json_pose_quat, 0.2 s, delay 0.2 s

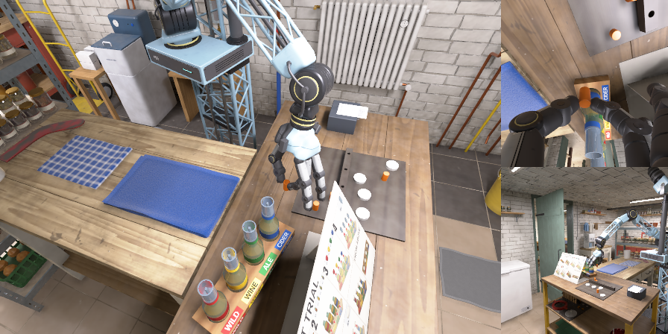R 334 732 172, 28 -3 -96, 10 100 0, 14, tips 0 -19 176, 30 99 175, 0 18 178, -30 98 175. Base. Camera 742 1009 776, -47 -48 -74, -65 76 -8
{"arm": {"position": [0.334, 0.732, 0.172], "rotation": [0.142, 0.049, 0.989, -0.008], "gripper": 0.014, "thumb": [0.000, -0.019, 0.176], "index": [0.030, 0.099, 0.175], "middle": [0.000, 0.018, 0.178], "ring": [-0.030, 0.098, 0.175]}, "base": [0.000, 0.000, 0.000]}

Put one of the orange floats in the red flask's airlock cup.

{"arm": {"position": [0.410, 0.698, 0.230], "rotation": [0.140, -0.012, 0.990, 0.000], "gripper": 0.000, "thumb": [0.000, -0.013, 0.174], "index": [0.030, 0.098, 0.175], "middle": [0.000, 0.009, 0.175], "ring": [-0.030, 0.097, 0.176]}}
